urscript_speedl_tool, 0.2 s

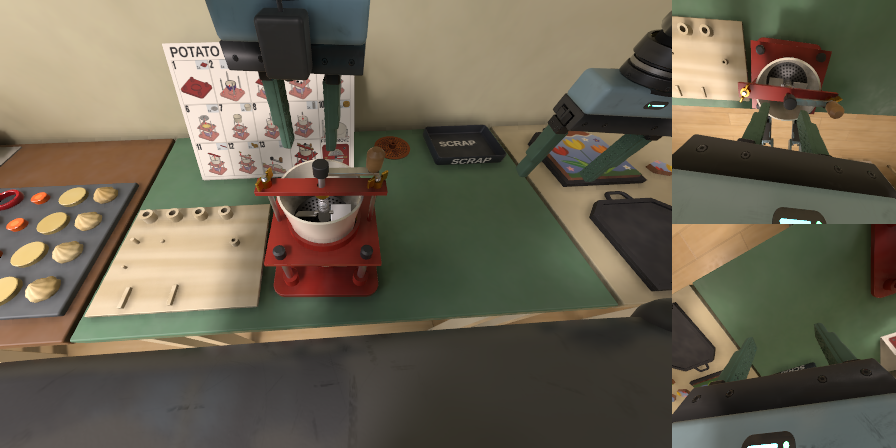R 326 229 249, 1 100 0, -99 1 11, 81. L -31 157 225, 1 100 0, 99 -1 -11, 40. Base. Head -4 56. Camera 453, 0 83 55, 100 0 0

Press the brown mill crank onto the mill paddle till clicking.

speedl(in_tool([0.000, 0.000, 0.000, 0.00, 0.00, 0.00]), a=5) # right
rq_move(67) # right
speedl(in_tool([-0.042, -0.187, -0.086, 0.00, 0.00, 0.00]), a=5) # left
rq_move(144) # left
set_base([0.000, 0.000, 0.00])
set_head([0.00, 0.00])
